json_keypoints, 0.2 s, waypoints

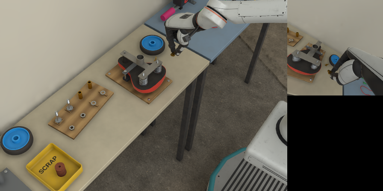R 595 57 122, 4 -1 -100, 98 -20 4, 0, tips 21 53 177, 24 73 178, 9 63 92, -14 59 83, -30 58 75. Base. Camera 54 965 1146, 38 -50 -78, -79 -61 0
{"arm": {"points": [590.4, 57.5, 242.0, 585.6, 58.9, 121.7, 605.2, 54.9, 122.6], "thumb": [21.3, 52.7, 176.6], "index": [24.0, 72.8, 178.3], "middle": [9.1, 63.0, 92.2], "ring": [-14.2, 59.0, 82.6], "little": [-30.3, 58.2, 74.5]}, "base": [0.0, 0.0, 0.000]}

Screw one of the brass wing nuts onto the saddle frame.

{"arm": {"points": [599.7, 83.2, 273.3, 593.9, 84.3, 153.0, 613.6, 81.3, 153.7], "thumb": [22.3, 63.3, 173.5], "index": [25.0, 62.4, 174.8], "middle": [9.1, 63.7, 90.2], "ring": [-14.7, 60.5, 79.6], "little": [-30.3, 59.1, 73.3]}}
